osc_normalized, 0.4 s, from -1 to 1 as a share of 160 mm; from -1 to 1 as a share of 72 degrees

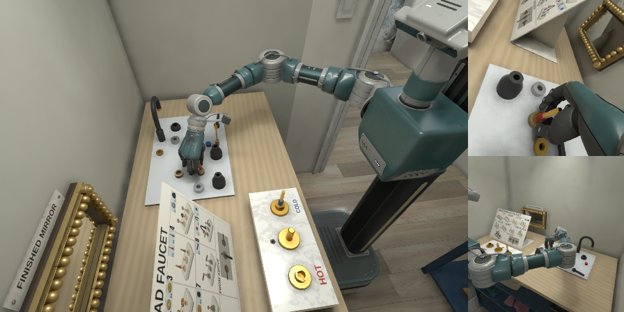R 640 -123 45, 0 0 -100, 42 91 0, 22, tips 15 28 125, 24 66 125, 6 65 125, -10 40 66, -21 39 60. Base. Camera 566 456 717, -7 -67 -74, -99 12 -2

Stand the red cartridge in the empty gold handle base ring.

[0.000, 0.000, 0.000, 0.000, 0.000, 0.000, 0.86, 0.000, 0.024, -0.002, 0.000, -0.036, 0.001, 0.000, -0.041, 0.000, 0.000, 0.000, 0.000, 0.000, 0.000, 0.000, 0.000, 0.000, 0.000]
